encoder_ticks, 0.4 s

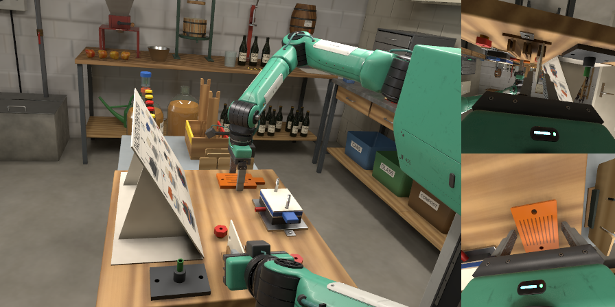R joints 98 64 -124 115 -98 64 50, 484 -350 15, -1 0 -100, 4 -100 0, 97. L joints 69 52 -93 103 140 -31 100, 552 88 77, 6 -90 -43, 100 6 0, 22. Torso joints 662. Camera 708 642 529, -18 -90 -39, -98 15 10
3164,2772,637,3357,929,2779,2619,97,2832,2639,985,3224,3642,1694,3189,22,662

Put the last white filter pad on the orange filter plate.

3162,2773,637,3357,929,2779,2620,69,2832,2634,981,3225,3637,1706,3196,22,662
